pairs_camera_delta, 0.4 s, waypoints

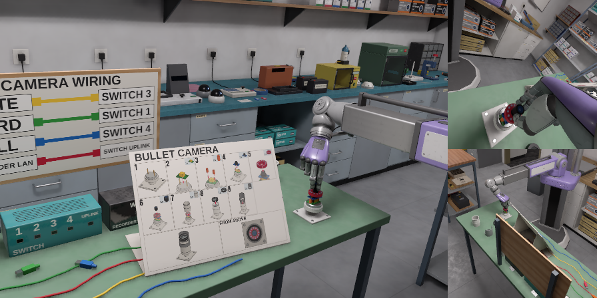R 274 102 1219, -7 94 32, -36 28 -89, 14, tips 15 32 122, 24 62 123, 6 60 123, -8 28 64, -17 31 57. Base. Camera 604, 8 -94 -35

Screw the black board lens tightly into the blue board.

position x=+1 y=+2 z=+1 rotation rx=-1.2 ry=+14.3 rz=+5.2 grip=-14 thumb thumb_x=+2 thumb_y=+12 thumb_z=-4 index index_x=-1 index_y=-5 index_z=-1 middle middle_x=+0 middle_y=-7 middle_z=-3 ring ring_x=+0 ring_y=+0 ring_z=+0 little little_x=+0 little_y=+0 little_z=+1 | base forward=+0 left=+0 turn_left=+0.0
